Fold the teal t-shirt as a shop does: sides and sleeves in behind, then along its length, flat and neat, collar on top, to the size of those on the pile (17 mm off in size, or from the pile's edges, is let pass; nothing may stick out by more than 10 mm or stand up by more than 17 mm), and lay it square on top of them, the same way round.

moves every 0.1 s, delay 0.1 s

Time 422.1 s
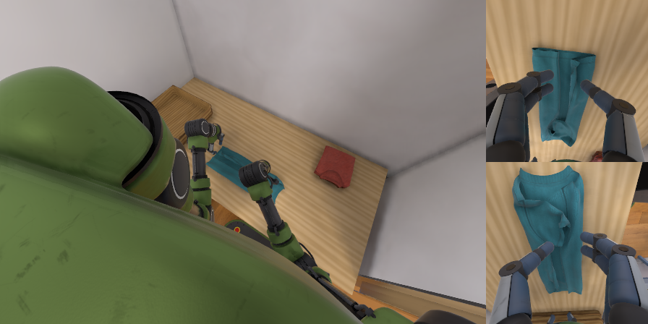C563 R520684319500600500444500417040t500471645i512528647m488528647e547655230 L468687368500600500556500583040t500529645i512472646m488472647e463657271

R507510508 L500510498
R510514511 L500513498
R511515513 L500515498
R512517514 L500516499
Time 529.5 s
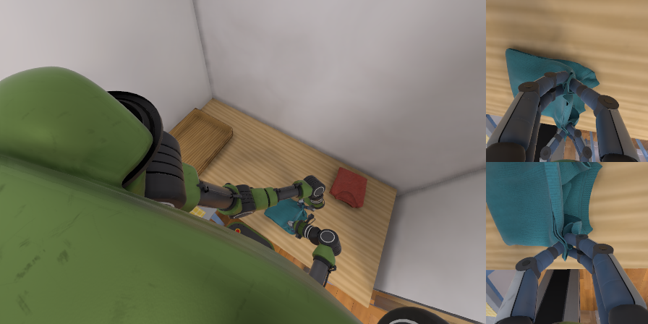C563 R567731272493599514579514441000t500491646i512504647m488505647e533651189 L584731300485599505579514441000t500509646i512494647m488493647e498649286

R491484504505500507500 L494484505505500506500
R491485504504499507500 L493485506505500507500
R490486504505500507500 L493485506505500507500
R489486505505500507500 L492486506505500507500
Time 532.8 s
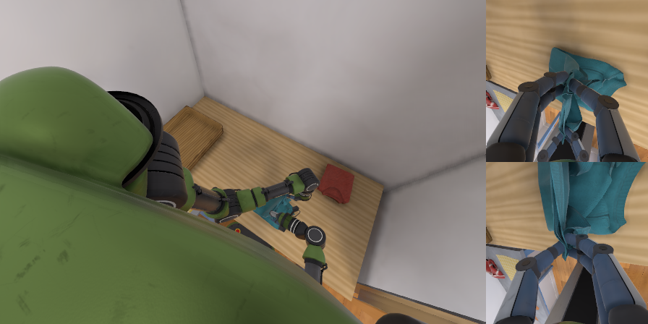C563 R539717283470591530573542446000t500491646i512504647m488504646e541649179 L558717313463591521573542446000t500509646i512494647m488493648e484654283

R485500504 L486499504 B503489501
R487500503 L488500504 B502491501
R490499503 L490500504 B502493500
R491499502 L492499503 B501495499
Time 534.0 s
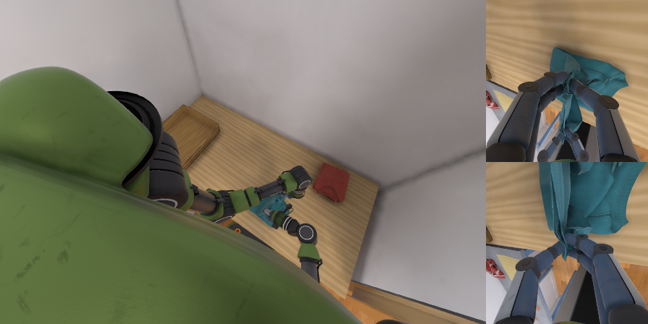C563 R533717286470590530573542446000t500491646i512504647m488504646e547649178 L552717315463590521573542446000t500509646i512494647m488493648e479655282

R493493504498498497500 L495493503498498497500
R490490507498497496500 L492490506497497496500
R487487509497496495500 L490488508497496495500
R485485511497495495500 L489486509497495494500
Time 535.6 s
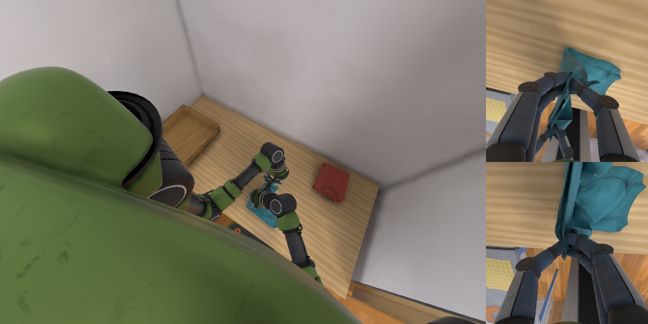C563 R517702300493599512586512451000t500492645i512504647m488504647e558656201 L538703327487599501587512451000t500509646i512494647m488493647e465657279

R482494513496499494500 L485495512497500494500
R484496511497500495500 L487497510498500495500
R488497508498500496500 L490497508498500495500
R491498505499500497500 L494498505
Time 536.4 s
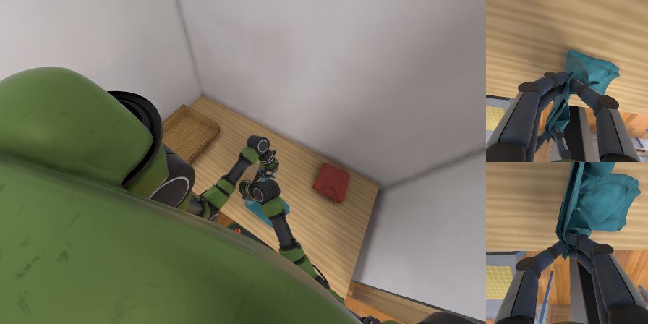C563 R509699306504600506587500451000t500492645i512504647m488505647e554657215 L531701333497600495587500451000t500509646i512494647m488493647e464657277

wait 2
R500500498 L501499499
R501501497 L503500498
R504501494500499502500 L506501496501500501500
R507502492501499503500 L509502493502500502500
R512504489502499505500 L513502490503499504500
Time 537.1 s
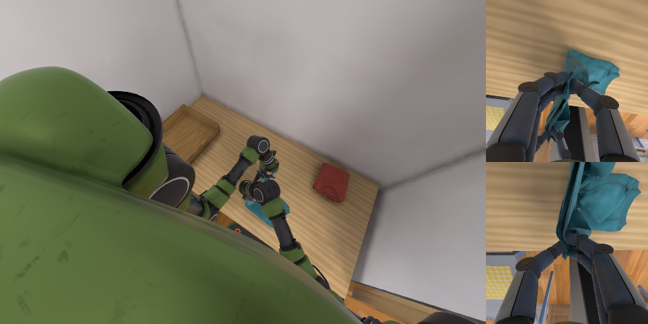C563 R509700305503600506587500451000t500492645i512504647m488505647e555657214 L532701332496600496587501451000t500509646i512494647m488493647e464657277

R515505486503500506500 L517503487503499505500
R519506483504500508500 L520504484504500506500
R521508481505499509500 L522506483505500507500
R522509480506499510500 L523507482506500509500
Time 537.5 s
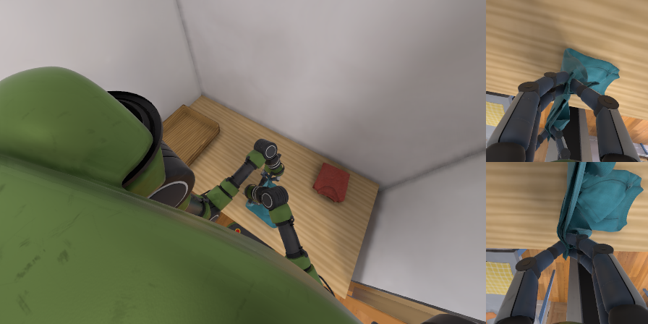C563 R514701302497600509587507451000t500492645i512504647m488505647e557657206 L536702329490600499587508452000t500509646i512494647m488493647e465657278

R521510480506500510500 L523508482506500510500
R521511481506500511500 L522509482506500510500
R521512481506500511500 L521511483506500510500
R521513481506500512500 L521512484506500510500
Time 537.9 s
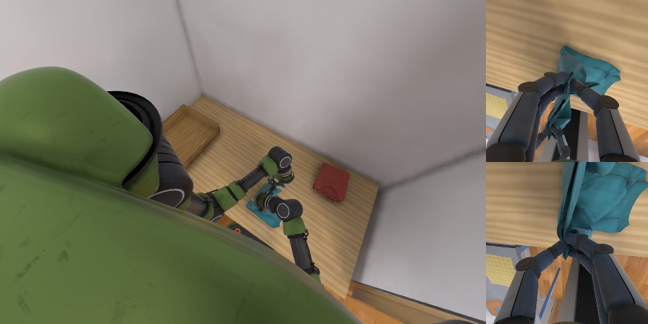C563 R522705295483597517585523453000t500492645i512504647m488504646e556654190 L544706322477597507585523453000t500509646i512494647m488493648e470657281

R520514482506500511500 L521512484506500511500
R518516483506500511500 L520514484506500510500
R517517484506500510500 L518516485506500510500
R517518484506500510500 L517517486506500509500
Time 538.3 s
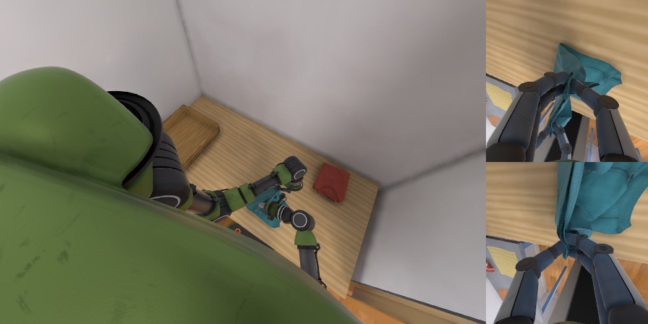C563 R528709290472593523582535455000t500492645i512504647m488504646e552652184 L550710318466593513581536454000t500509646i512494647m488493648e476656282

R516520484506500510500 L517518486506500509500
R515521485506500510500 L516519487506500509500
R514522487505500510500 L515520488505500509500
R513523488505500509500 L513521489505500508500
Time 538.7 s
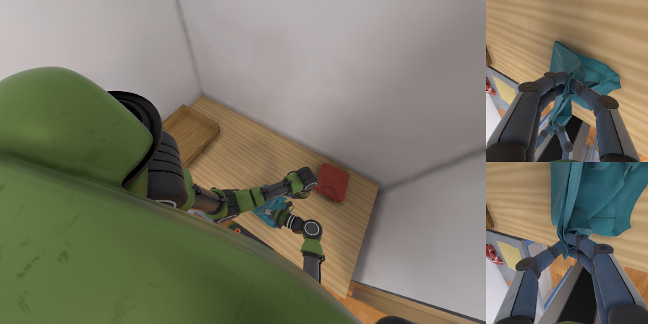C563 R534717285460587530576550458000t500492645i512504647m488504646e542651184 L556717313454586520576550458000t500509645i512494647m488493648e488653283

R512524489505500508500 L512522490505500507500
R510523490505500508500 L511522491504500507500
R508521491504500507500 L510520492504500506500
R506517492503500506500 L508516493503500505500
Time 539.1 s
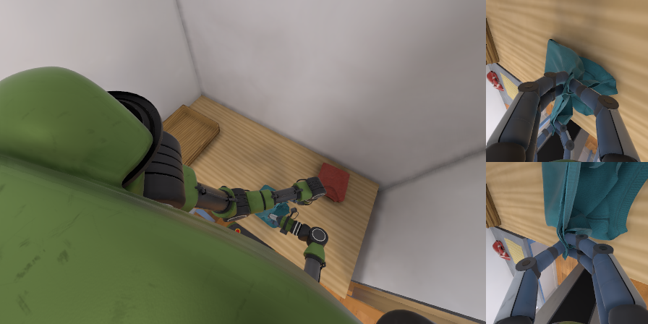C563 R538724282452581534571558461000t500492645i512504647m488504646e539652188 L559724310446581524571559461000t500509645i512494647m488493648e494651284

R505514494502500504500 L506512495502500503500
R503509495 L504508497502500502500
R501505497501500502500
R500502498 L501502499
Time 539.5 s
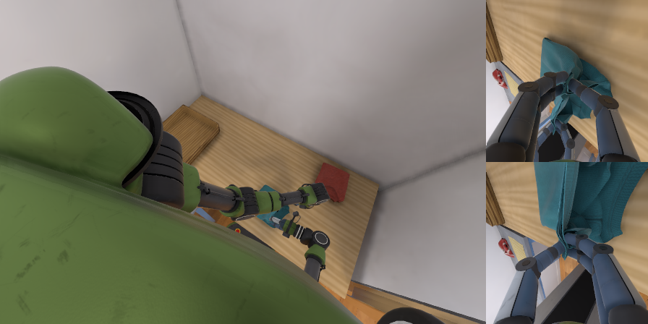C563 R540729280448577536568564463000t500492645i512504647m488504646e538653193 L561729308442577526567564463000t500509645i512493647m488493648e501648284

hold
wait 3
R498501499
R499502498500501499500 L500501499
R499505498 L500505499499500499500
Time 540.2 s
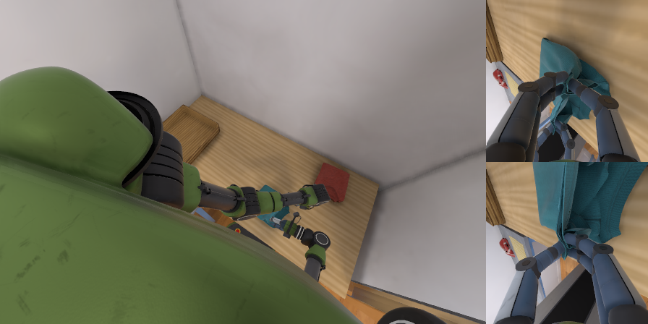C563 R540729280447576536567564463000t500492645i512504647m488504646e538653193 L562729308441577527567564463000t500509645i512493647m488493648e502648284

R500508497 L501508498
R501511496500500499500 L501511498499500498500
R502512496500500498500 L503511497
R502513495499501498500 L503512497499500498500
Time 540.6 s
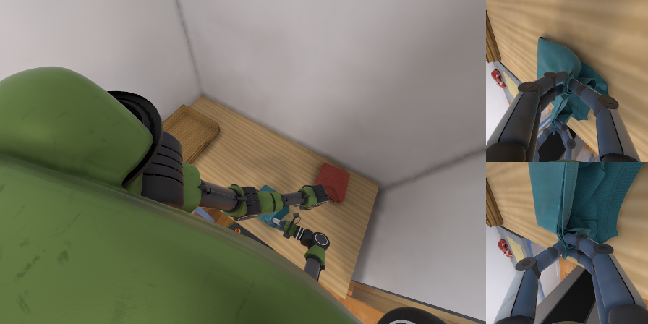C563 R541732279448577537567564462000t500492645i512504647m488504646e538653194 L562732307442577526568563462000t500509645i512493647m488493648e503647284

R501513496499501498500 L503512497499500498500
R502512495499501498500 L503512496499500497500
R503511495499500497500 L504511496499500497500
R504511494499500497500 L506510495499500497500
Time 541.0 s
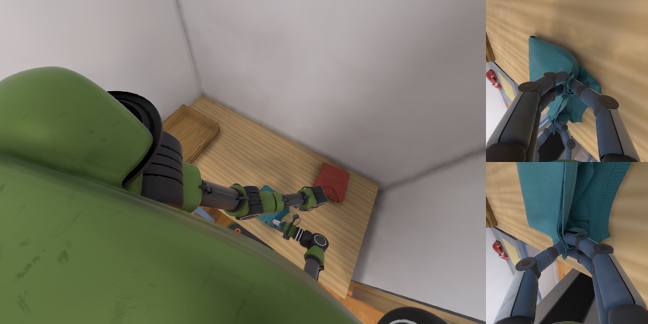C563 R542736278450579536569562461000t500492645i512504647m488504646e538654195 L563736306443579525569562462000t500509645i512493647m488493648e505646284

R505511494499500497500 L506510495499500497500
R505509494499500497500 L507509494499501497500
R505507494 L506507494498501497500
R504505494499500498500 L505505495
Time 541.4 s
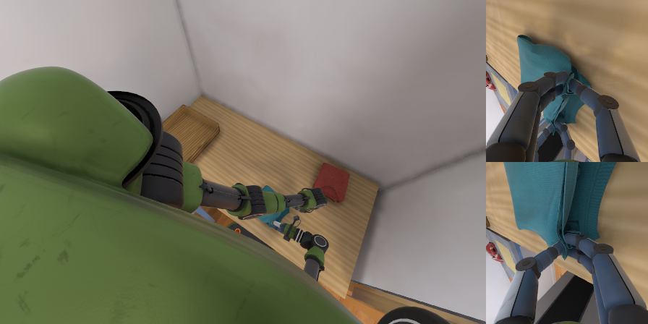C563 R545740276453581535571558460000t500492645i512504647m488504646e538654197 L566740304446581524571559461000t500509645i512493647m488493648e508644284

L503503497499500498500
R500502497
hold
hold
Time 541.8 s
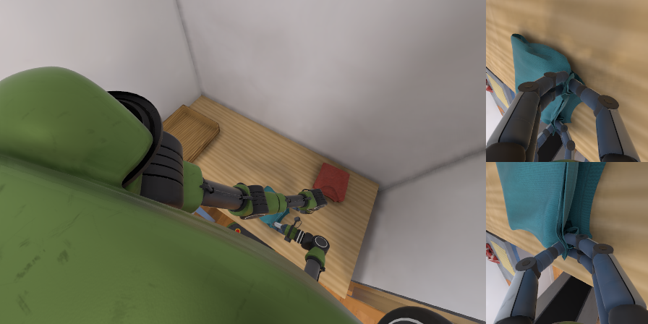C563 R546741275454582534572557460000t500492645i512504647m488504646e538654197 L567741303447582523571557460000t500509645i512494647m488493648e509644284

hold
L500499500
R498499499
R498498500 L499497501
R497496500 L497496501
R496495501 L496494503
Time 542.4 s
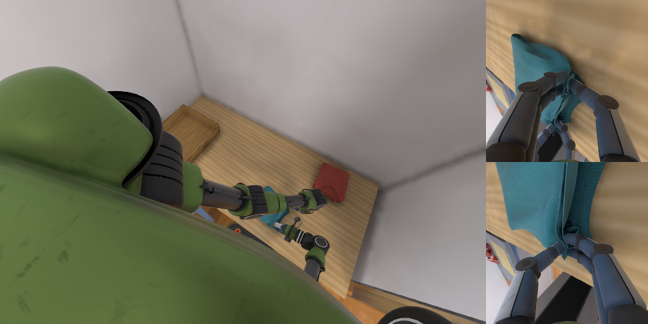C563 R546741275454582534572557460000t500492645i512504647m488504646e538654197 L567741303448582523572557460000t500509645i512494647m488493648e509644284

R495493502 L494493503499499499500
R494490503501501499500 L493491505
R494488503 L491489506498499500500
R493486504501501498500 L490486507498499500500
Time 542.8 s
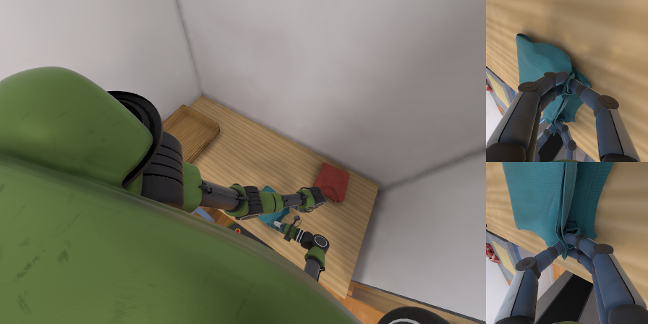C563 R545738276455582534572557460000t500492645i512504647m488504646e538654195 L565738304448583522572556460000t500509645i512494647m488493648e505646284

R492485505 L488484508498499500500
R492483506 L487483508
R491482506501501499500 L486483508498499500500
R491482507501501498500 L486482508498498499500
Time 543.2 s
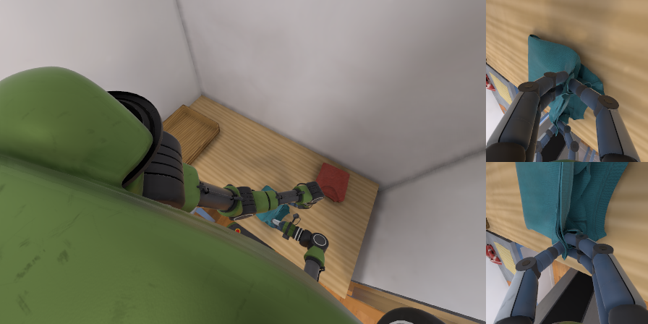C563 R542732279456583535573555459000t500492645i512504647m488504646e537652190 L561732307448583519573555459000t500509645i512494647m488493648e497650284

R491482508501501497500 L486482509497498499500
R490482509501501496500 L485482509496498498500
R489482509501502495500 L485483509495499498500
R489483510501502494500 L485483508495499498500
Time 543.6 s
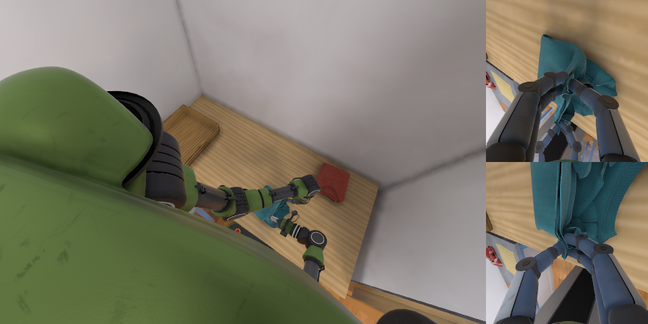C563 R540727281460584536574553459000t500492645i512504647m488504646e538651187 L557727310449585515575552459000t500509645i512494647m488493648e492652285

R489482511501502494500 L485483507495498498500
R489482511501502494500 L485483507494498497500
R489482512501502494500 L485483507494498497500
R489483512501502494500 L485483508494498497500
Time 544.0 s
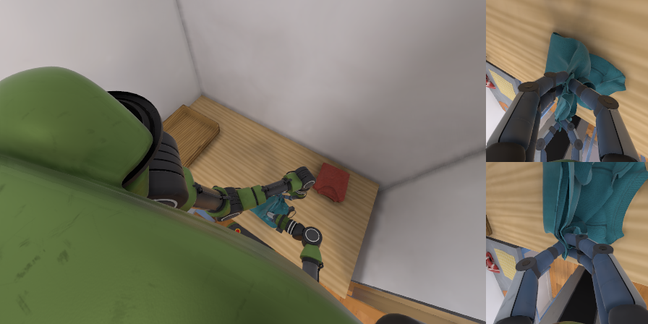C563 R536721285467587537577547457000t500492645i512504647m488504646e542650181 L552721313452587508577547457000t500509645i512494647m488493647e486653285

R489483512501502494500 L485483508495498498500
R489484511501502494500 L485483507495498498500
R490484510501502494500 L486485506495498498500
R494489507502502495500 L489489503495498498500
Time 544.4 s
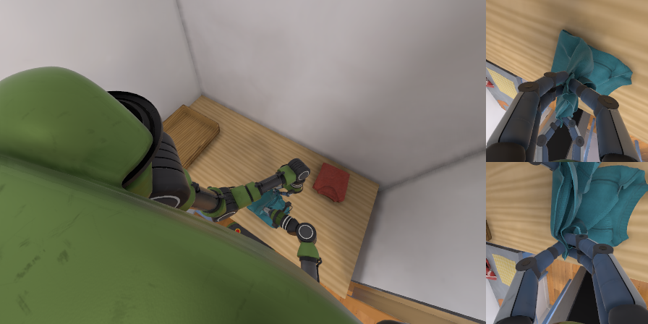C563 R533716290475589538579542456000t500492645i512504647m488504646e547650179 L547716315455589501580541456000t500509645i512494647m488493647e481655285

R498494504503502496500 L493495500495498500500
R504502500504502498500 L498501496496498502500
R509508497505502499500 L502507492497498505500
R512512494506503501500 L505512489497498506500
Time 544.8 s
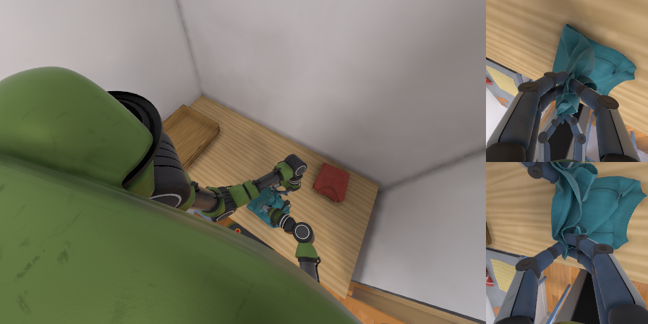C563 R533714291480588542580540455000t500492645i512504647m488504646e550649177 L546714315455589495581539456000t500509645i512494647m488494647e480655285

R514514493507503501500 L506514487497498506500
R515515493507503501500 L507515487498497506500
R515515493507502501500 L507515487498497506500
R514516492506502501500 L507516488498498505500
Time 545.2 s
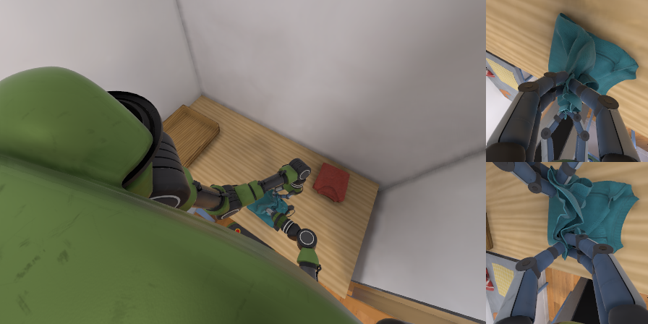C563 R538719289480585549578544456000t500492645i512504647m488504646e545648176 L548719311448585491579544456000t500509645i512494647m488494647e485654287

R513517492505502501500 L508516489498498504500
R511517492503501501500 L508516489499499503500
R510516492502500501500 L509516490500499502500
R509515493501500501500 L508515491501500502500
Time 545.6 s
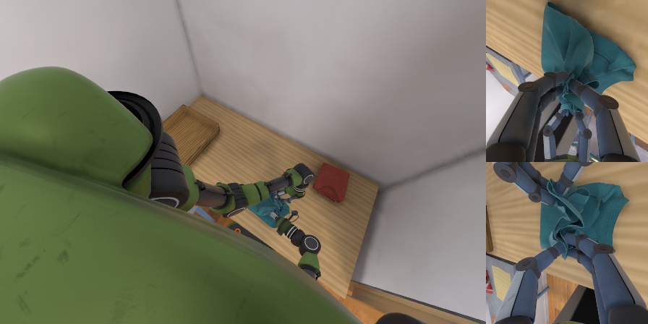C563 R543725287480581554577548457000t500492645i512504647m488504646e539648178 L550725307443581488577548457000t500509645i512494647m488494647e491652288

R508514493 L507513492
R507512494500500501500 L505511494
R505510495 L504509495501500500500
R503507497 L503507496
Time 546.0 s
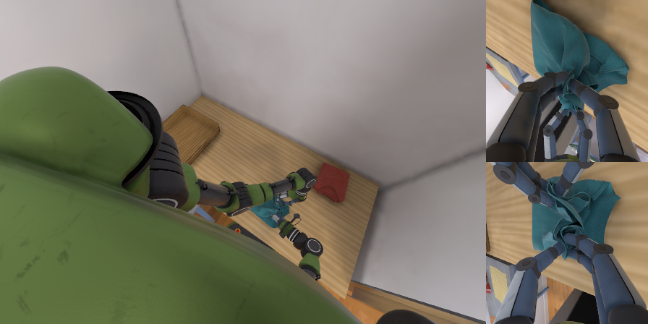C563 R546730285478581555576549458000t500492645i512504647m488504646e536649181 L553730305442581489576549458000t500509645i512494647m488494647e495650289

R502505497500500500500 L502505496
L501503498
R500502498 L501501498
L500500499
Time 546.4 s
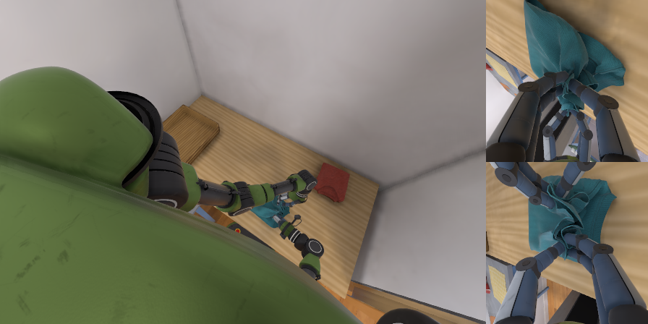C563 R547732284478580555576550458000t500492645i512504647m488504646e535650183 L554732304441580490576550458000t500509645i512494647m488494647e497649289

hold
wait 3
R499500499500500501500 L499500500
L500501500501500500500
R499502497499499502500 L501503500502501500500
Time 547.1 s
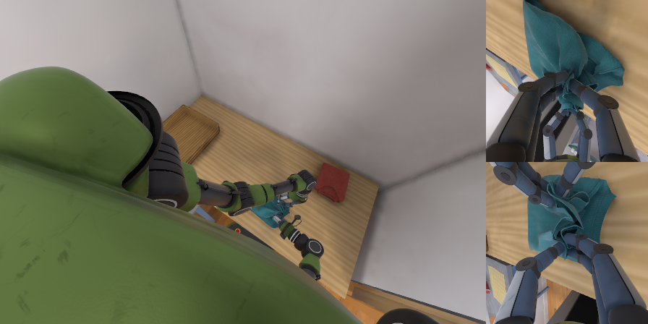C563 R547732284478580555576550458000t500492645i512504647m488504646e535650183 L554732304442581490576550458000t500509645i512494647m488494647e497649289

R499504496498498502500 L502504499504502499500
R499506494497497503500 L502506499505503499500
R499507494496496504500 L503507499506504498500
R499507493495496504500 L503508500506504498500
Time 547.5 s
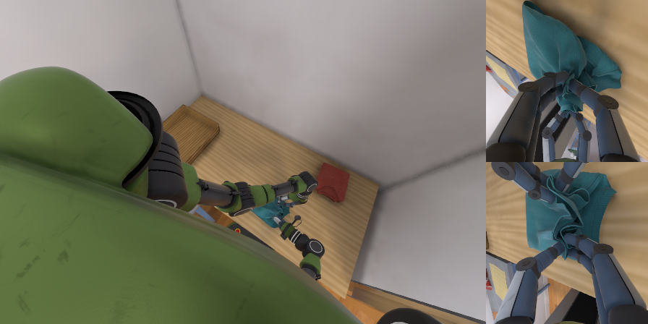C563 R547733283475581553575551458000t500492645i512504647m488504646e534650185 L555733304442581494575551458000t500509645i512494647m488494647e497649288

R499507493495496505500 L503508500506504498500
R499508493495496504500 L503508500506504499500
R499508494496496504500 L504507500506504498500
R499507493495496504500 L505507500506504498500
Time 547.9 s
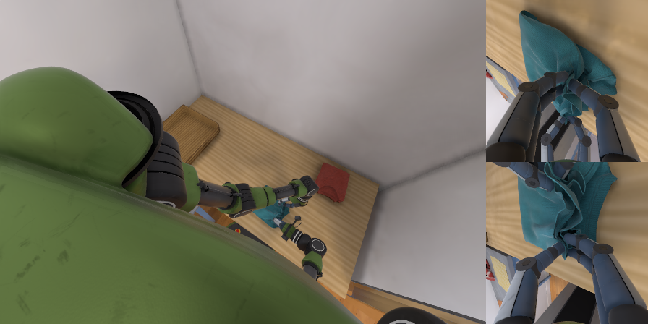C563 R547736280468582547574553459000t500492645i512504647m488504646e535652189 L556736304443582502574552458000t500509645i512494647m488494647e498649287

R499507492495496504500 L505507500506504498500
R499506492495496504500 L505507500506504498500
R499507492495496503500 L505507500506504497500
R498506493495496503500 L504506501505503497500
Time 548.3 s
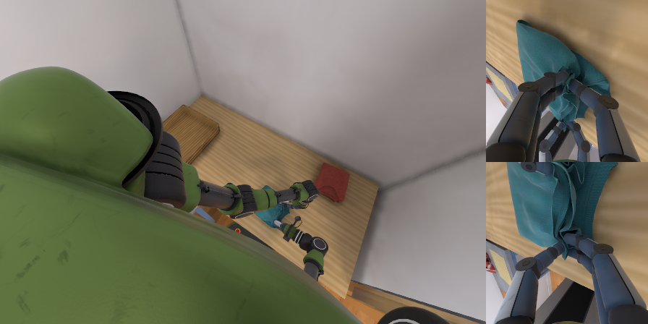C563 R547739278462583541573554459000t500492645i512504647m488504646e536653193 L558739305445583511573554459000t500509645i512494647m488494647e500649286

R499506494496497503500 L503505501505503498500
R499504496497498502500 L502503501
R499502497 L502502500502501499500
L501500500501501499500
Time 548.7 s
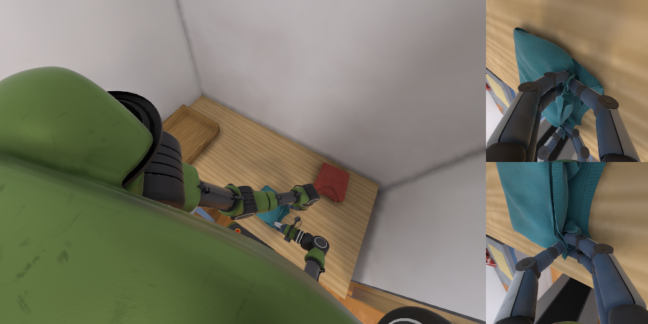C563 R546741276457583535573555459000t500492645i512504647m488504646e537654196 L560741305448583518573555459000t500509645i512494647m488493647e500649285

hold
hold
Rt500523487i500481490m500483491 L499500500m500520490
Rt500515492i500490494m500491495 Lt500485492i500511494m500512494
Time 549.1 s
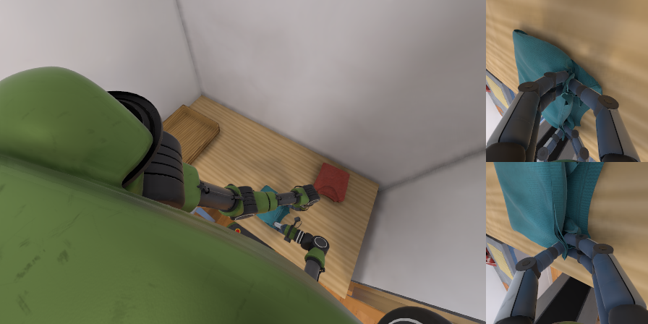C563 R546741275457583535573555459000t500492645i512504647m488504646e537654196 L561741305448584519573554459000t500509645i512494647m488493647e500649284

R499500499t500498498i500506498m500507499 Lt500502498i500496498m500496498
Rt500486500i500517499m500517500 Lt500514500i500485499m500485499
Rt500483501i500519500m500519501 Lt500516501i500483500m500484500
Rt500485501i500516501 Lt500515501i500486501m500485500
Rt500494500i500507500m500506500 Lt500506500i500494500m500493500
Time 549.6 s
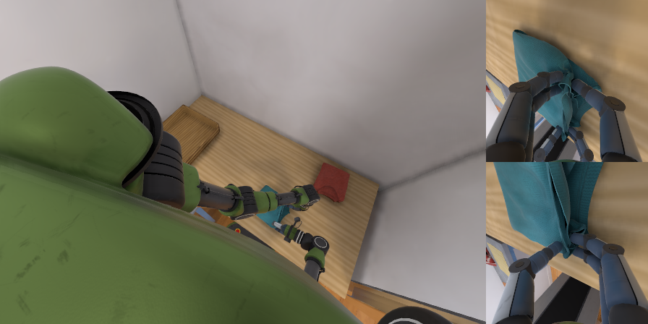C563 R546741275457583534573555459019t500481645i512517646m488517646e537654196 L561741305448584519573554459019t500519645i512483646m488483646e500649284

Rt500499500i500501500m500501500 Li500499500m500498500
Lm500501500
Lt500498500i500501500
Lt500495499i500504499m500504499
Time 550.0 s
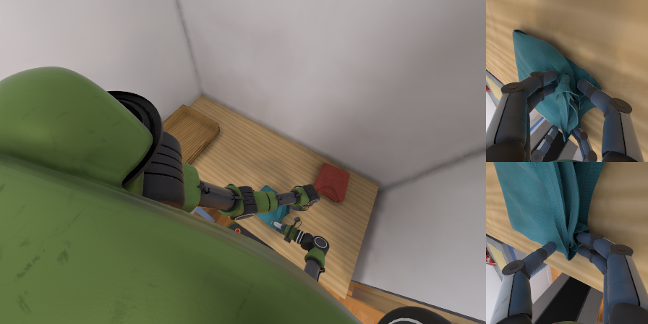C563 R546741275457583535573555459031t500475645i512523646m488523647e537654196 L561741305448584519573554459031t500524645i512477646m488476646e500649284

Lt500494499i500505499m500504499
Lt500496499
Lt500499500i500502500
hold
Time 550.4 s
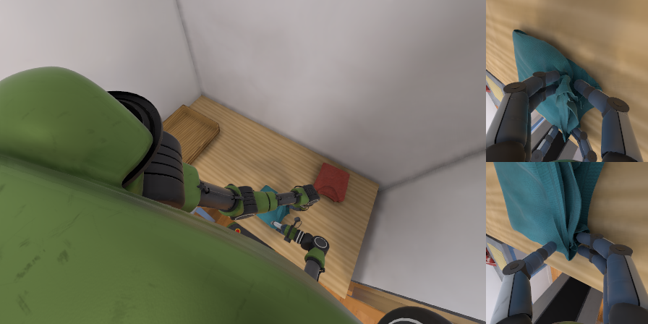C563 R546741275457583535573555459030t500476645i512523646m488523647e537654196 L561741305448584519573554459021t500519644i512481645m488480646e500649284

R499499500499500498500 L499499499499500498500t500501501i500499501m500500501
R498499500498500497500 L499498499498500496500t500501501
R498498499497499495500 L499498499497500494500
R498498498496499493500 L499498499496500493500
R500498498495500491500 L500498498496500492500
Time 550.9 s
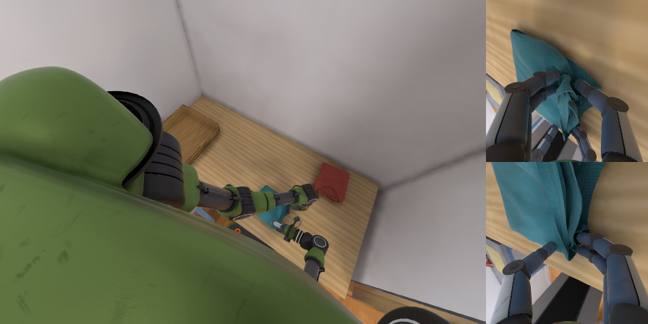C563 R546741275459585533575552458030t500476645i512523646m488523647e537653194 L561741305452586517575551458023t500520645i512480646m488480646e497650284

R501498498495500490500 L501498497495500491500
R502499497495500490500 L502498497495500490500
R502499497495500490500 L502498497494500490500
R502499497495500490500 L503499496494500489500
